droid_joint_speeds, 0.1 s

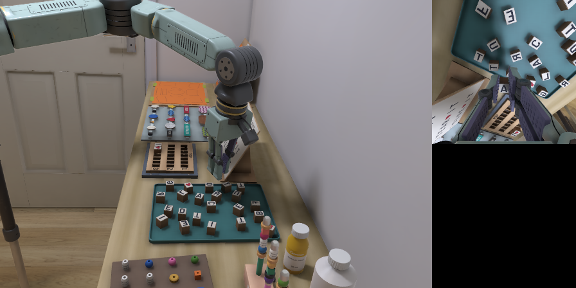R joints -55 99 100 86 82 89 9, 758 155 74, -12 11 -99, -62 -79 -1, 15. Torso joints 609. Base. Camera 942 -554 493, -24 86 -44, 95 30 6

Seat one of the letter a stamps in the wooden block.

[-0.73, 0.07, -0.03, 0.67, -0.23, -0.11, -1.51, 0.92, -0.002, 0.000, 0.000, 0.00]
